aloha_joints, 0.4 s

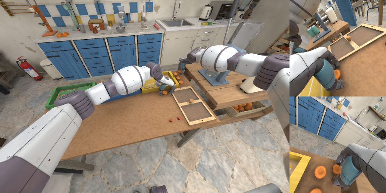R joints 106 51 -99 62 68 -40 41, 927 -535 29, 1 0 -100, 96 -27 1, 53, tips 21 21 153, 30 95 155, 6 95 154. L joints 91 6 -79 77 77 -57 -22, 684 -288 24, -1 0 -100, -6 100 0, 55, tips 21 -20 153, 30 -96 155, 6 -96 154. Torso joints 449. Base. Head -12 50. Camera 207 -16 601, 63 -13 -77, -21 -98 0
[1.584, 0.105, -1.382, 1.341, 1.347, -0.991, -0.392, 0.46, 0.021, -0.020, 0.153, 0.030, -0.096, 0.155, 0.006, -0.096, 0.154, 1.843, 0.898, -1.722, 1.075, 1.183, -0.700, 0.707, 0.44, 0.021, 0.021, 0.153, 0.030, 0.095, 0.155, 0.006, 0.095, 0.154, 0.449, 0.000, 0.000, 0.000, -0.209, 0.873]

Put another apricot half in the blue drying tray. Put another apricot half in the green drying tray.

[1.583, 0.105, -1.383, 1.340, 1.346, -0.990, -0.393, 0.41, 0.021, -0.025, 0.153, 0.030, -0.092, 0.155, 0.006, -0.093, 0.154, 1.841, 0.896, -1.722, 1.073, 1.180, -0.697, 0.709, 0.39, 0.021, 0.026, 0.153, 0.030, 0.090, 0.155, 0.006, 0.092, 0.154, 0.449, 0.000, 0.000, 0.000, -0.208, 0.873]
